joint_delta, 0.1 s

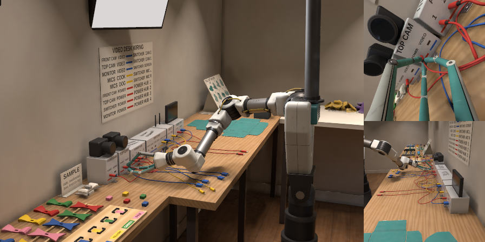R joints 85 28 -125 95 -7 -66 -57, 784 -66 40, 95 0 -32, -32 0 -95, 5, tips 0 -14 201, 6 2 200, -6 2 199. Torso joints 341. Base. Camera -145 1704 717, 35 -91 -22, -93 -36 0

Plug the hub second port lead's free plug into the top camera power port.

R500496502491502505500495t500506498i494495498m505493498
